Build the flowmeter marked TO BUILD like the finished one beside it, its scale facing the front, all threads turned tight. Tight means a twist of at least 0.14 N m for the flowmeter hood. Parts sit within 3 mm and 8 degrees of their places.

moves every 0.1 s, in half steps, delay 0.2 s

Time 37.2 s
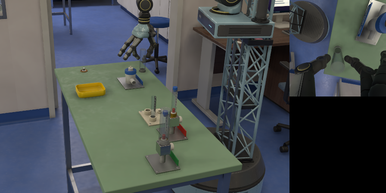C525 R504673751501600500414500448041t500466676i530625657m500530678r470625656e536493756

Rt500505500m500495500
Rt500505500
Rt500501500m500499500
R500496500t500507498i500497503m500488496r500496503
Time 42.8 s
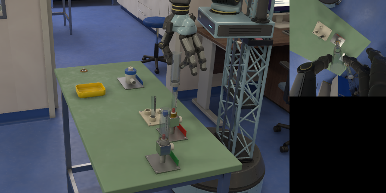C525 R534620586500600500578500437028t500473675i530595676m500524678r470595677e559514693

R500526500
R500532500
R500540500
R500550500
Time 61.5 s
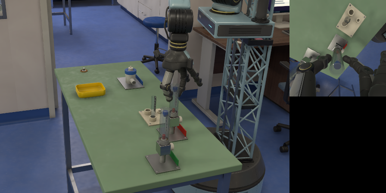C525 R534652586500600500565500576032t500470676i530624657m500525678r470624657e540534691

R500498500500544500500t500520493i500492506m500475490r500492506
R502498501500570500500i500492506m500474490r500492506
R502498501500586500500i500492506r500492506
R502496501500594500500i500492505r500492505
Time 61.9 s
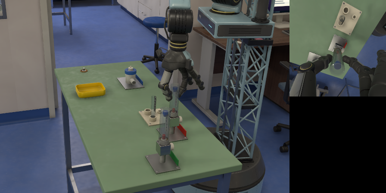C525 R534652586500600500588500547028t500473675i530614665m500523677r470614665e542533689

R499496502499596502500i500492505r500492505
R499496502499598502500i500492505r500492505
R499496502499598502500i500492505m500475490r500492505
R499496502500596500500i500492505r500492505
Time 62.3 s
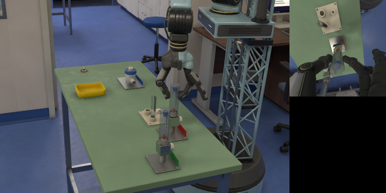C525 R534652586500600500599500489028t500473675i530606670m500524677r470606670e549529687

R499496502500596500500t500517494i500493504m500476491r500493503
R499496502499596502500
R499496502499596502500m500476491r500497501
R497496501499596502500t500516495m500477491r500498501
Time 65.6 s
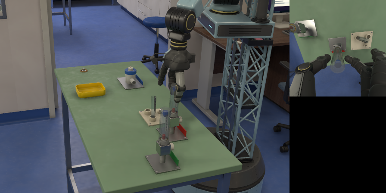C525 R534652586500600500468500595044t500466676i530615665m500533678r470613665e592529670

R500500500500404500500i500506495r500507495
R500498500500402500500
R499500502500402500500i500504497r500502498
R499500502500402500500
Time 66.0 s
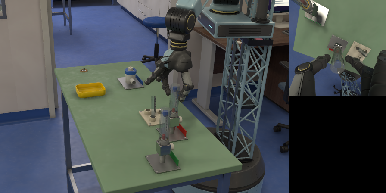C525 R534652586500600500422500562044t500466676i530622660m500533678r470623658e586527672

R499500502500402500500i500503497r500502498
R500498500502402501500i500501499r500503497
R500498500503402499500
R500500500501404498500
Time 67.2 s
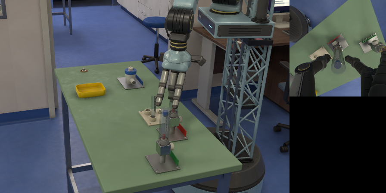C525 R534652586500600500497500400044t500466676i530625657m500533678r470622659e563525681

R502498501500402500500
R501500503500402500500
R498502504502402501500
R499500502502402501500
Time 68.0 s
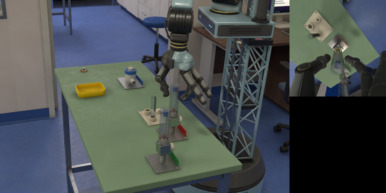C525 R534652586500600500598500481044t500466676i530625657m500533678r470622659e550529687

R501502503500404500500
R500500500500406500500
R500500500500406500500
R500500500501406498500t500501500r500503497
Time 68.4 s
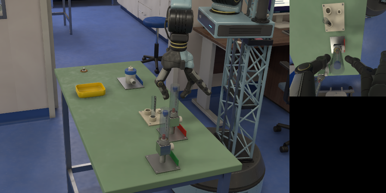C525 R534652586500600500592500540044t500466676i530625657m500533678r470622659e543532689

R499502502501414498500t500504500m500496500
R499500502500428500500t500505500m500495500
R502498501500452500500t500505500r500503497
R502500501500478500500t500505500m500495500
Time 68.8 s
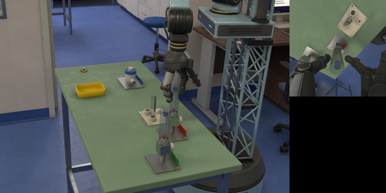C525 R534652586500600500549500587040t500467676i530625657m500531678r470622660e538536691

Rt500500499m500495500
Rt500503499m500497499r500503497
Rt500509497i500495504m500489496r500501499
R499498502500514500500t500515496i500493506m500481493r500497502
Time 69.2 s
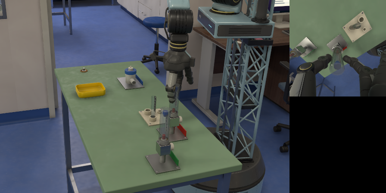C525 R534652586500600500535500594033t500469676i530625657m500525678r470621660e537536692

R499498502500538500500t500517495i500493506m500479492r500494505
R501498503500562500500t500518494i500492506m500477491r500493505
R499498502500580500500t500519493i500492506m500476490r500495504
R499496502500590500500i500492506r500496503
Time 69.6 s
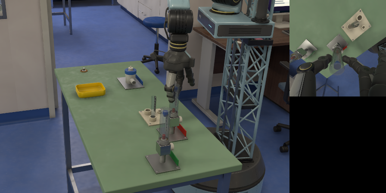C525 R534652586500600500551500586028t500471676i530618662m500523677r470614666e539535691

R499496502499596502500i500492505r500494504
R499496502499598502500t500518494i500492505r500497502
R499496502500598500500i500492505
R499496502500598500500i500492505r500499501
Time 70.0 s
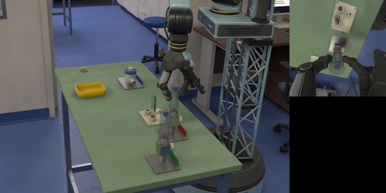C525 R534652585500600500592500539028t500472675i530608669m500523677r470608670e545531688

R499496502500598500500
R499496502499596502500
R498496504499596502500r500500499
R498494504499598502500
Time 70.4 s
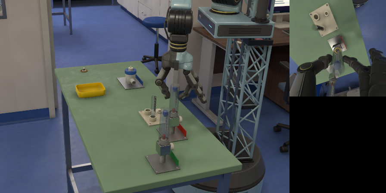C525 R534652585500600500596500471028t500472675i530600674m500523677r470607671e552529686

R498494504500598500500
R498494504500598500500
R499494502500598500500
R499494502500598500500
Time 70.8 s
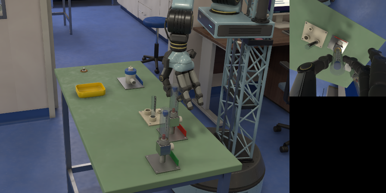C525 R534653585500600500547500412028t500473675i530599675m500524677r470602674e558526683

R498494504500598500500
R498494504499598502500
R499494502501600503500
R499494502500602500500
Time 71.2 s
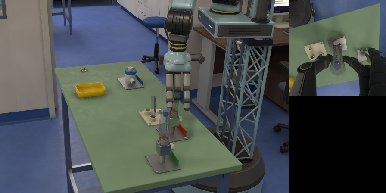C525 R534653585500600500480500402028t500473675i530599675m500524677r470602674e565525680

R498494504500602500500
R498494504500602500500
R501494503500602500500
R500492504500602500500
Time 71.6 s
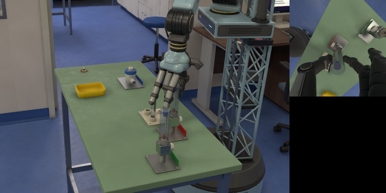C525 R534653585500600500425500433028t500473675i530599675m500524677r470602674e573525677

R500492504500602500500
R501492503500600500500
R501492503500598500500e543504486
R501492503499596502500
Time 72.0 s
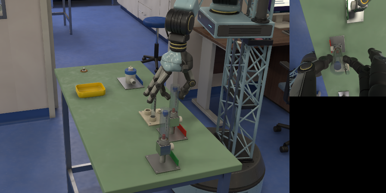C525 R534653585500600500400500500028t500473675i530599675m500524677r470602674e580526674

R501492503499596502500
R501492503498592499500
R501492503498578499500
R499494502500556500500
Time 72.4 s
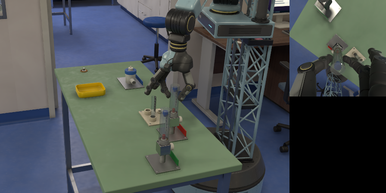C525 R534653586500600500423500564029t500473675i530599675m500525677r470602674e588527671

R500494500500530500500
hold
Rt500516494m500476490
R500496500
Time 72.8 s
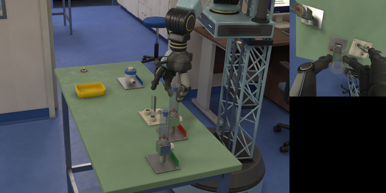C525 R534653586500600500448500585028t500473675i530599675m500524677r470602674e590528670

hold
Rt500513495m500479492r500506497
R499496502500504500500t500505498m500491497r500502499
R499496502500508500500t500499500m500500501r500499500
Rm500501500
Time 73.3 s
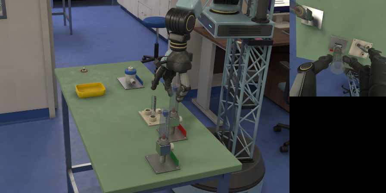C525 R534653586500600500448500585029t500472675i530599675m500524677r470605672e590528670

R502496501
R502482501500502500500t500499500m500500499
R499462502t500498500i500505497m500502500r500505498
R499442502t500493500i500509494m500506500r500509495
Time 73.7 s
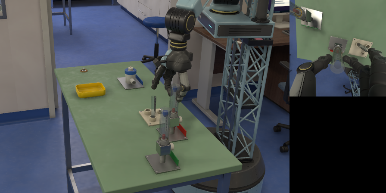C525 R534651586500600500450500587033t500471676i530599675m500527678r470601674e591528670

R501432503t500491500i500515491m500511500r500514491
R503426503i500516489m500508500r500515489
R505424509i500515489r500512491
R512434529i500506495r500509492
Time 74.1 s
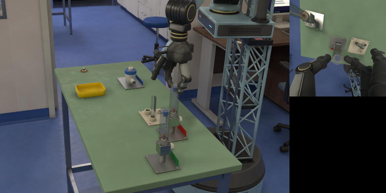C525 R534640586500600500451500587046t500464676i530611668m500534678r470612668e592521674

R520446554i500509492r500505495
R528456573i500505496r500504496
R531462581i500505496r500503497
R527474570i500505496
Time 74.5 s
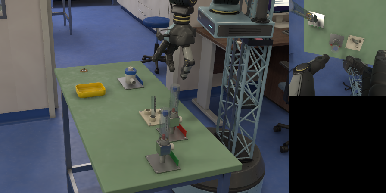C525 R537627593500600499451500587051t500461676i530620662m500536678r470622659e596509683

R522482551
R512490529i500502498
hold
hold
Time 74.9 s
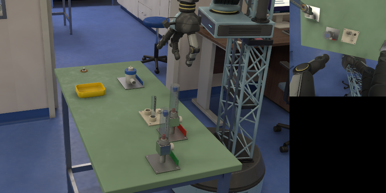C525 R542622606500600499451501587052t500461676i530625657m500536678r470624657e600499691

hold
hold
hold
hold
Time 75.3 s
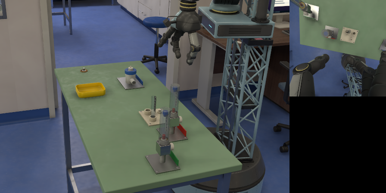C525 R542622607500600500451500587052t500461676i530625657m500536678r470624657e600500691

hold
hold
hold
hold
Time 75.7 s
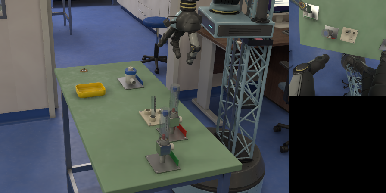C525 R542622607500600500451500587052t500461676i530625657m500536678r470624657e600500691

hold
hold
hold
hold
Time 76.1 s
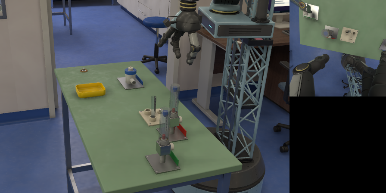C525 R542622607500600500451500587052t500461676i530625657m500536678r470624657e600500691

done
